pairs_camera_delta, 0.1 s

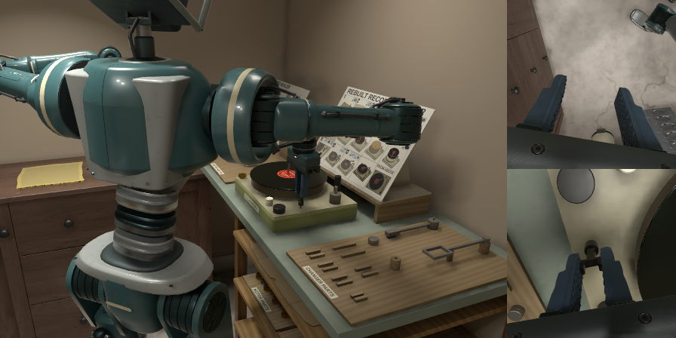R 137 63 1200, -1 94 35, -37 -33 87, 20. L -409 -121 1266, -1 94 35, 0 35 -94, 50. Base. Camera 583, 1 -94 -35

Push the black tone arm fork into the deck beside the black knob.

R: position x=+0 y=+7 z=+3 grip=-20 | L: position x=+0 y=+0 z=+0 | base forward=+0 left=+0 turn_left=+0.0
